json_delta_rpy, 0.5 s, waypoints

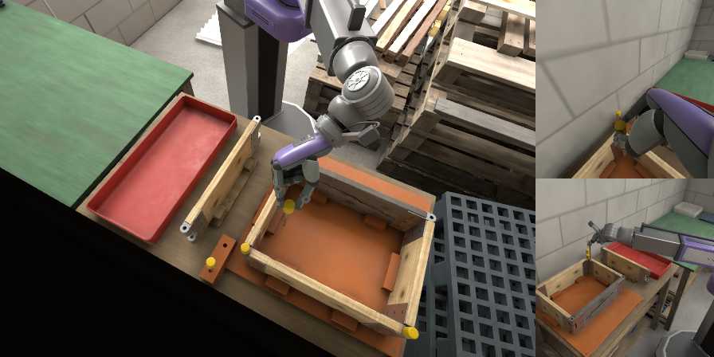R 607 -564 285, 47 -46 -75, -70 -71 -1, 1, tips 15 32 122, 16 63 122, 7 33 70, -8 29 64, -17 31 57. Base. Camera 716 -732 745, -33 33 -88, 65 76 3

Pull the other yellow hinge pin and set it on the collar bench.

{"arm": {"position": {"x": -72.0, "y": -101.8, "z": -9.0}, "rotation": {"roll": -0.5, "pitch": 0.2, "yaw": -8.7}, "grip": 0.00, "thumb": {"thumb_x": 1.2, "thumb_y": 9.9, "thumb_z": -3.1}, "index": {"index_x": 1.2, "index_y": -9.6, "index_z": -1.9}, "middle": {"middle_x": 0.0, "middle_y": 0.0, "middle_z": -0.1}, "ring": {"ring_x": -0.3, "ring_y": 0.3, "ring_z": -1.6}, "little": {"little_x": 0.6, "little_y": 0.0, "little_z": 0.8}}, "base": {"forward": 0.1, "left": 0.0, "turn_left": 0.0}}
